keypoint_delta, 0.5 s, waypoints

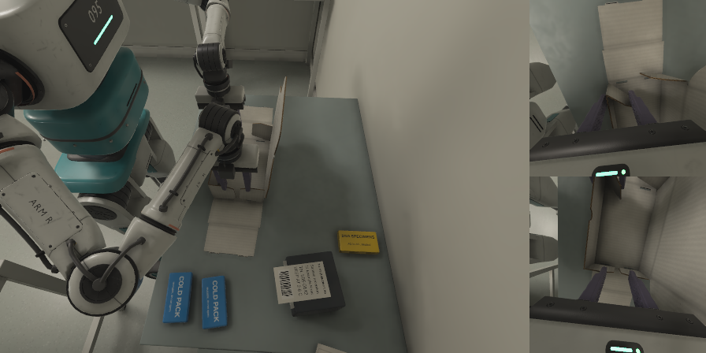R -75 619 370, 2 100 9, 100 -1 -8, 52. L -109 655 578, 8 99 -9, 99 -9 -10, 52. Base. Camera 703, 0 84 54, 100 0 0

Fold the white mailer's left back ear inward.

R501514499492500499501502498 L490502484466502504533496497 B499500500
